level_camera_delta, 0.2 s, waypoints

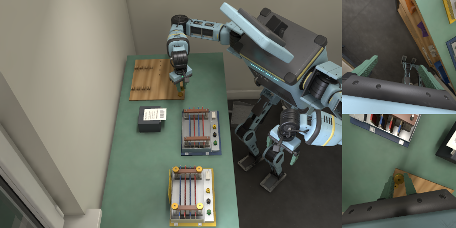R -38 1339 1325, -1 100 1, -84 0 -54, 26. L 365 1244 828, 0 100 1, -65 0 76, 110. Base. Camera 1445, -5 76 65, 100 7 0

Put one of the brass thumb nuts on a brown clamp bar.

R525489473500482500474 L500500500 B500500500
